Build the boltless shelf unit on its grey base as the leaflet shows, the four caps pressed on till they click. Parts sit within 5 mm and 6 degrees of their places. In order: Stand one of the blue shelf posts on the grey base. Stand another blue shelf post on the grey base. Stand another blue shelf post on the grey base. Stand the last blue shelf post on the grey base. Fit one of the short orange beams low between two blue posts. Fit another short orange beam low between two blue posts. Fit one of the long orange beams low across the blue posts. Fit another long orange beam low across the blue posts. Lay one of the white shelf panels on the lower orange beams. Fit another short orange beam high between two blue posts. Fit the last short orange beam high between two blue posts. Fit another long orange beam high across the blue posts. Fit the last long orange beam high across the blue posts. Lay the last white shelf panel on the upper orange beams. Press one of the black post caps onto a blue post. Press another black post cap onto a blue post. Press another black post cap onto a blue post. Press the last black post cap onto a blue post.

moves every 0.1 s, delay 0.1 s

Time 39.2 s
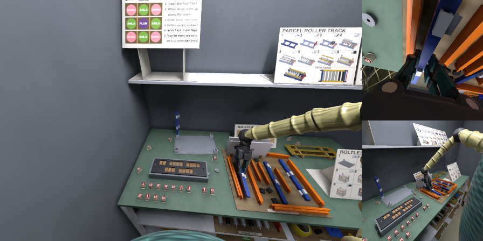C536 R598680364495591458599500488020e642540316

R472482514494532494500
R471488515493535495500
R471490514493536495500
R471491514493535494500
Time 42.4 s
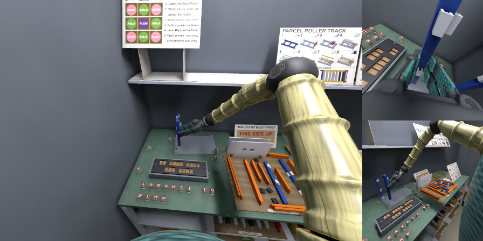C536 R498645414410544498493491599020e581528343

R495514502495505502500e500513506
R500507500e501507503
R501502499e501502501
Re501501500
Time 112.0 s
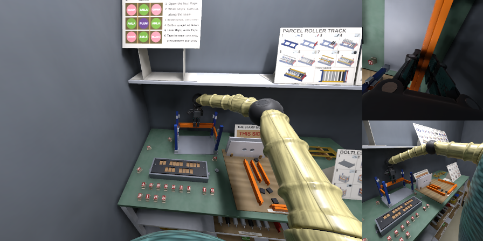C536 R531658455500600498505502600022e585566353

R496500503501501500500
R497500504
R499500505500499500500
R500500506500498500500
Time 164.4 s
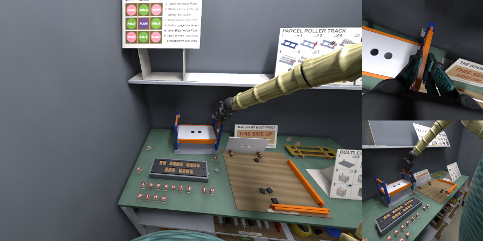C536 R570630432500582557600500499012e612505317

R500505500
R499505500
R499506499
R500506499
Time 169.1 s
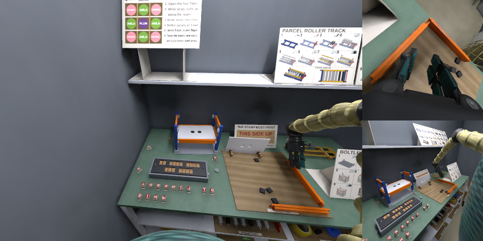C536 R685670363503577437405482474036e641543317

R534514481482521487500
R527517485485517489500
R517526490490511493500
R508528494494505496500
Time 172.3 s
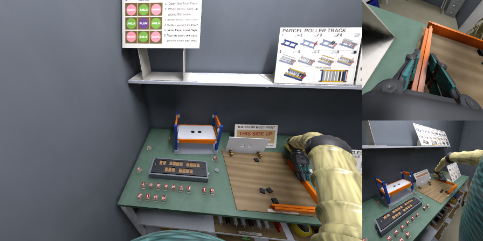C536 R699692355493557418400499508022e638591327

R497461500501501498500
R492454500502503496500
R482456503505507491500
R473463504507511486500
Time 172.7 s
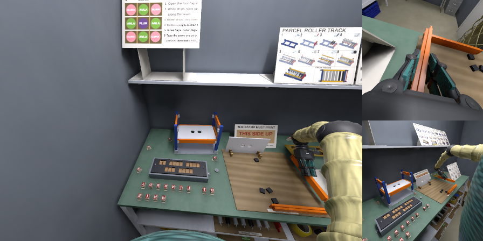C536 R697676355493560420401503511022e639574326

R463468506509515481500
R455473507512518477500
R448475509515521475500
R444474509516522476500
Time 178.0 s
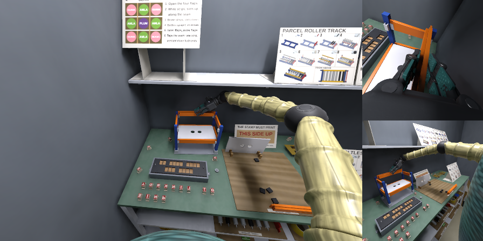C536 R532627454418557501502500600022e615566342

R501499500
R502500500500501500500
R502501502500502501500
R501500503500503501500
R499500503500503500500
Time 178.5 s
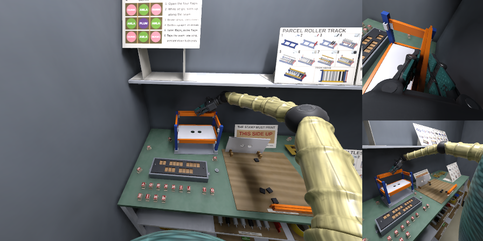C536 R533627455417556502503500600022e616567341

R496500503
R495500503
R497500504500499500500
R499500505
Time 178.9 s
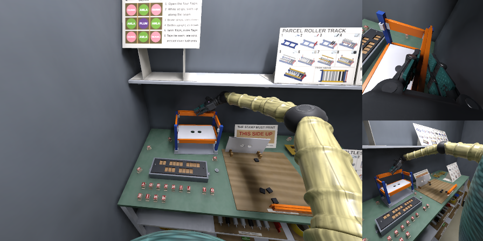C536 R532627456417556505506500600022e615567342

R501501505500498500500
R502500504501497500500
R501501503
R500504501500499500500
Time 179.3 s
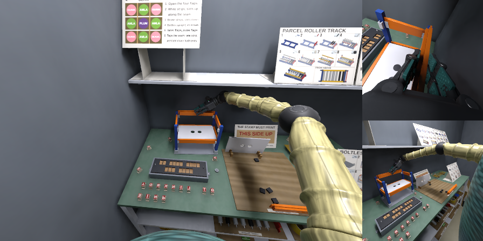C536 R532628458417556502503500600022e611569344

R499505500
R499505500
R500505500
R500505499
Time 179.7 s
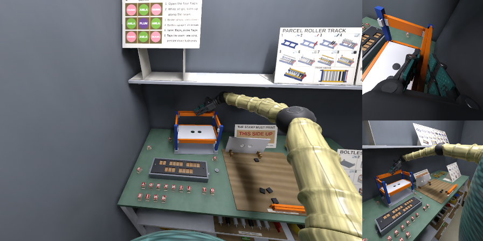C536 R532630459417556501502500600022e610570345

R500504499
R500504500
R500505500
R499505500
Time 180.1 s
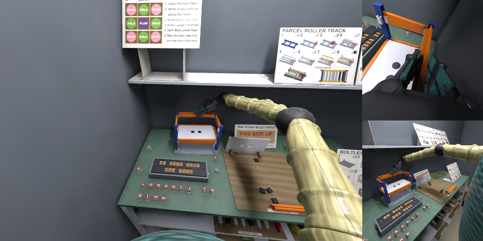C536 R532632459417556501502500600022e610571345

R499505500
R500505499e501506501
R500504499e502506500
R500502500
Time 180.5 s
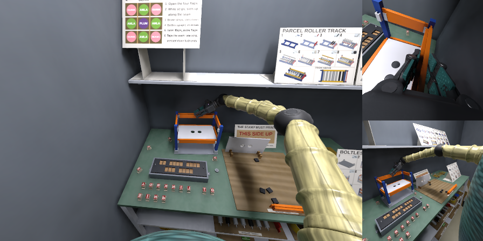C536 R532635459417556501502500600022e610573345

hold
hold
R499500500500500500514
R500499500
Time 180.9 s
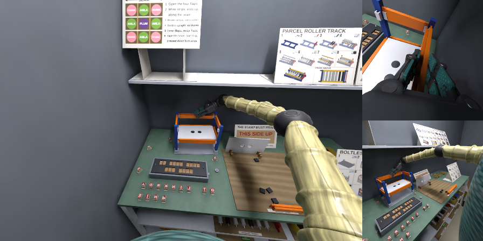C536 R532635459417556501502500600022e610574345

hold
hold
R499499499
hold
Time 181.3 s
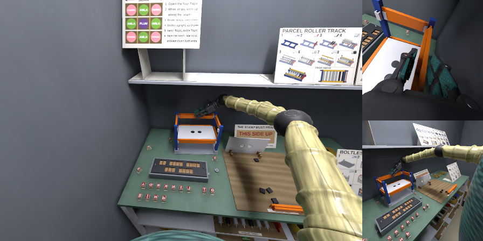C536 R532635459417556501502500600036e610574345

hold
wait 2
R501489500500500504500
R502479499500500508500
R504474494500500509500
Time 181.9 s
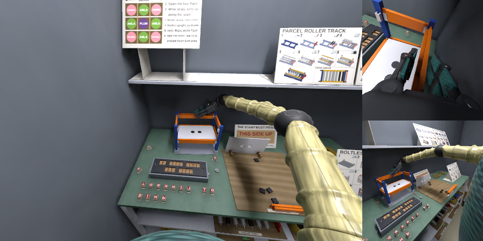C536 R533633459416554501502500600036e611574345

R504476487501499508500
R510484472504496502500
R515493456507492496500e542484474
R522497444511488491500
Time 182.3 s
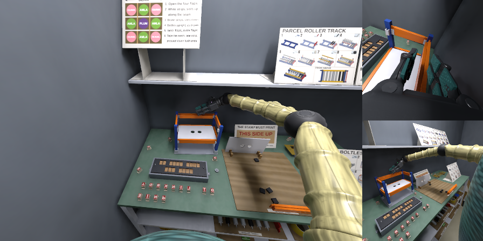C536 R535624453412547501500498600036e620571339

R526499438514484489500
R528500437515483487500e542472462
R528501436515482486500e539475461
R529502437515481486500e535477461
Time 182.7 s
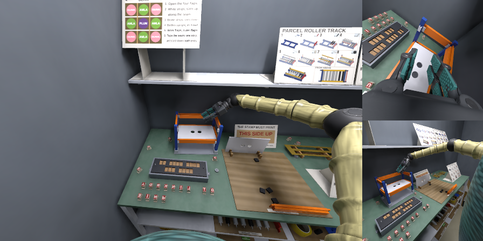C536 R545624428420560495479480596036e639560324

R532504437515479485500e532477460
R535508440514478484500e528481462
R538511443513476484503e525485463
R542515446513474483500e523489464
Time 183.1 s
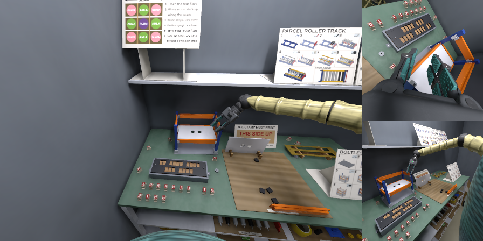C536 R559626401437577491448467579036e654551306

R545518449512471483500e521492466
R548521454511469483500e518497470
R550524458510468482500e516500472
R551526461507467482500e515500473
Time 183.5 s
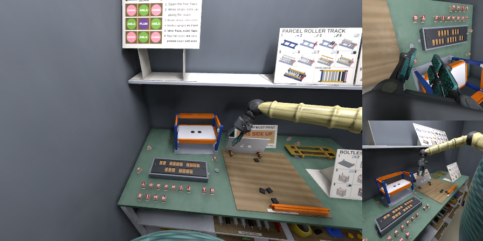C536 R578633379461591486415470544039e664549291

R551527463505467482500e513504477
R553529464502466482500
R554530465499465483500
R553529467496466483500e507505486
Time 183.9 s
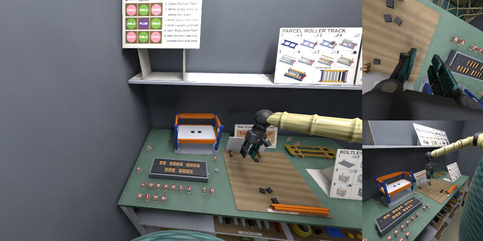C536 R600645363492598484400491496039e671551279

R552530467494466482500e507507487
R551528467492466482500e507508487
R551527465491466483500
R551525461489467483500
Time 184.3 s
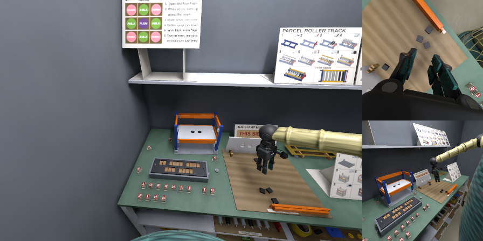C536 R622658349523595481415511448039e675554272

R549523459488468483500e509510478
R547522455486468483500e511514472
R546520454485469484500e511514468
R544520452484470483500e511516465
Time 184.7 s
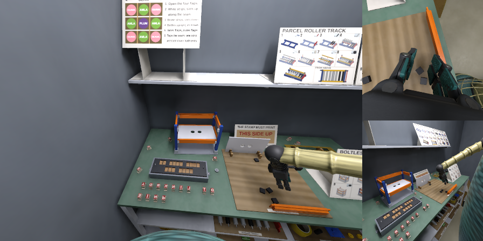C536 R643668331552584485452514413039e679559260

R540521455485473484500e509517467
R526526468489482488500e504513488
R513528484494491493500
R505520495
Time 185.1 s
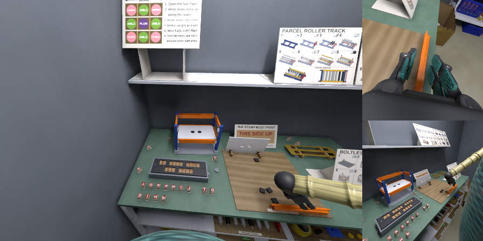C536 R658678314572569493489501401039e683566248

R501509499
hold
R499500499
hold
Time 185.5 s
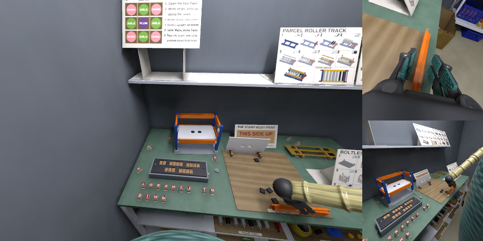C536 R660683312574567493492499400039e682566253

hold
hold
hold
R500507499
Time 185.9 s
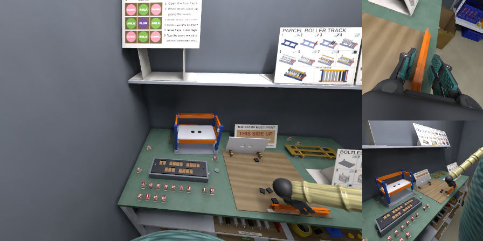C536 R660684312574567493492499400039e682565253

R500516500
R500519501500499500500
R500516501e497505513
R499510500
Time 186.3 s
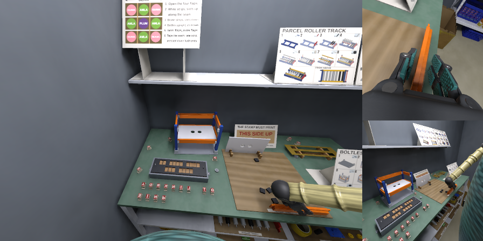C536 R660689312574567493492499400039e681566258

hold
hold
R499499500500500500470
hold
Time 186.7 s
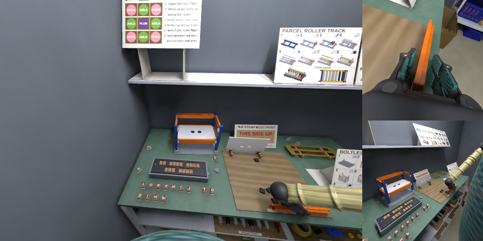C536 R660692313574567494492499400039e680567260

R500500500
hold
hold
hold
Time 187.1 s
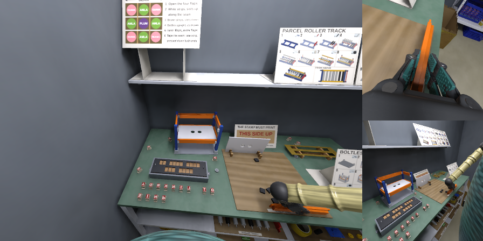C536 R660692313574567494492499400022e681567260

R500489499
R499477500500501500500e505496479
R492466505501505503500e504495478
R483463510502511506500e502492487
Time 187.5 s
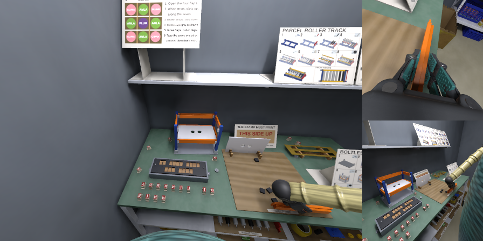C536 R660686313573568493491499400022e681566255

R471467520503519511500e498488505
R460473528504526516500e494486520
R454476533504530518500e492486527
R452477533504531519500e491488526
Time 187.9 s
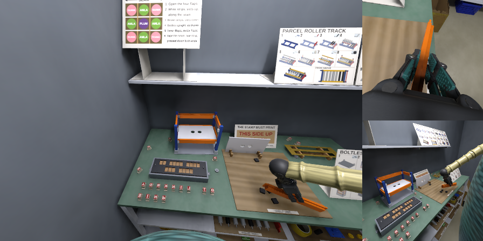C536 R647673322554581477461500408022e681562256

R450478533503532519500e491489525
R450478534502533518500e491491524
R448478536500534517500e490493526
R448479536499533516500e490495525
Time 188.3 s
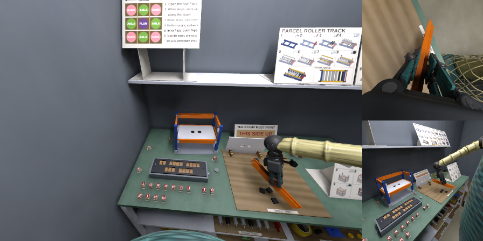C536 R623662338512592462421485441022e676556270

R448479537498534515500e490497524
R447480537497535514500e490498523
R446481537496535513500e490501523
R446481538494535512500e490501522
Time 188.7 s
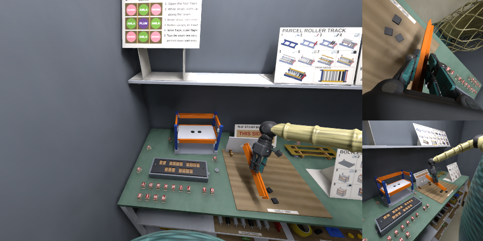C536 R604655351479589460407469480022e672555278

R446480538491535510500e488499524
R446480538490535508500e486500526
R445480539488535507500
R445479539486535507500
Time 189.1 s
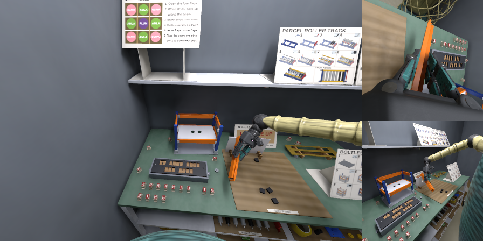C536 R579645370446578469417458538022e665554292

R445479539485534505500
R446479538485533504500e481492525
R446478538484533503500e479490525
R447477538483534502500e476485525
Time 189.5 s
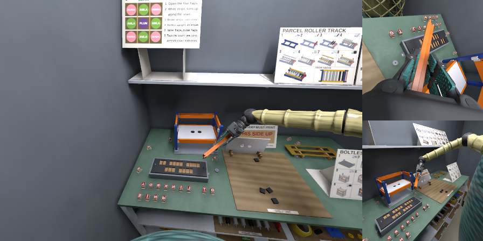C536 R559637384431570480444467576022e658551300

R448477538482533501500
R448477538482532500500
R455480537484527499500
R464486535487522499500
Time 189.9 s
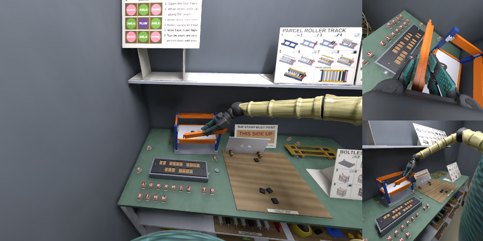C536 R538628400425566495486491599022e646541312

R478494528493513500500e477493518
R492501519498506500500e489504512
R500503510e497506506
Re499503502
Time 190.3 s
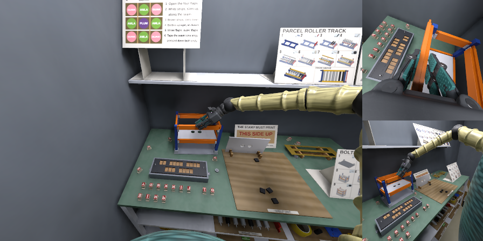C536 R530626411426567501502500600022e635537320

R498499500500500500500
hold
hold
hold
